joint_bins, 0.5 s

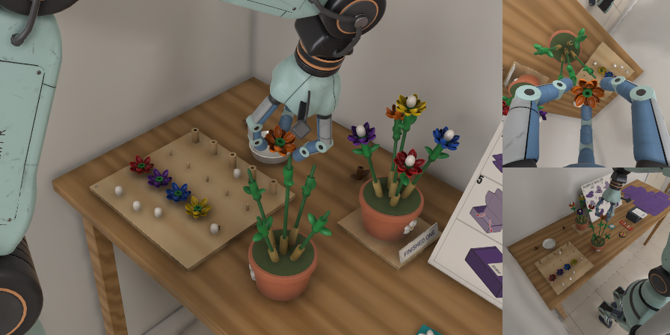R joints 19 5 101 19 74 -123, 396 -63 1096, -3 29 -96, -12 95 29, 45, tips 0 -30 147, 27 16 147, -26 15 147. Torso joints 248. Base. Camera -164 -547 1658, 55 54 -64, 71 -71 2

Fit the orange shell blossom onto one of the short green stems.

166 171 81 136 155 92 54 128 128 128 127 128 128 128 128 128 128 128 128 128
